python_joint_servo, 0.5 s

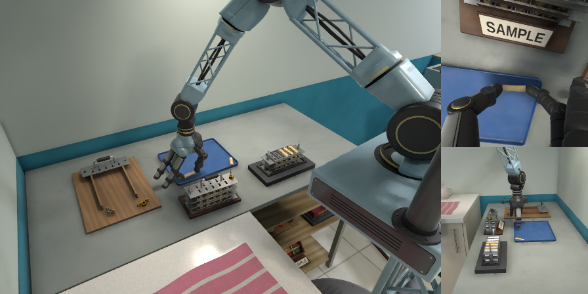R joints -15 53 16 101 -26 30 -42, 656 305 858, 0 0 -100, 0 100 0, 47, tips 0 -37 176, 30 117 163, 0 34 178, -30 121 160. Torso joints 608. Base. Camera -162 745 1590, 67 -49 -56, -58 -82 1
arm.servo_j([-0.264, 0.926, 0.280, 1.758, -0.462, 0.525, -0.726])
arm.gripper.move(0.047)
arm.move_thumb(0.000, -0.037, 0.176)
arm.move_index(0.030, 0.117, 0.163)
arm.move_middle(0.000, 0.034, 0.178)
arm.move_ring(-0.030, 0.121, 0.160)
torso.move(0.608)
base.move(0.000, 0.000, 0.000)

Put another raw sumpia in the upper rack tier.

arm.servo_j([-0.226, 0.774, 0.241, 1.908, -0.362, 0.508, -0.566])
arm.gripper.move(0.043)
arm.move_thumb(0.000, -0.035, 0.176)
arm.move_index(0.030, 0.121, 0.160)
arm.move_middle(0.000, 0.032, 0.178)
